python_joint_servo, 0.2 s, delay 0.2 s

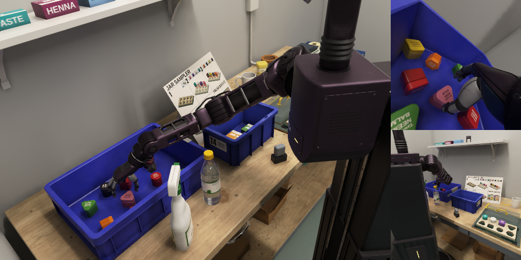R joints 46 27 -52 62 42 -40 11, 639 -152 74, 11 4 -99, 95 29 12, 62, tips 12 2 104, 20 77 106, 6 76 105, -8 34 55, -18 33 50. Torso joints 866. Base. Camera 342 633 846, 3 -82 -57, -100 2 -9
arm.servo_j([0.797, 0.469, -0.902, 1.078, 0.741, -0.692, 0.184])
arm.gripper.move(0.062)
arm.move_thumb(0.012, 0.002, 0.104)
arm.move_index(0.020, 0.077, 0.106)
arm.move_middle(0.006, 0.076, 0.105)
arm.move_ring(-0.008, 0.034, 0.055)
arm.move_little(-0.018, 0.033, 0.050)
torso.move(0.866)
base.move(0.000, 0.000, 0.000)

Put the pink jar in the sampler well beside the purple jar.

arm.servo_j([0.799, 0.440, -0.930, 0.956, 0.862, -0.593, 0.013])
arm.move_thumb(0.012, 0.001, 0.104)
arm.move_little(-0.018, 0.032, 0.050)
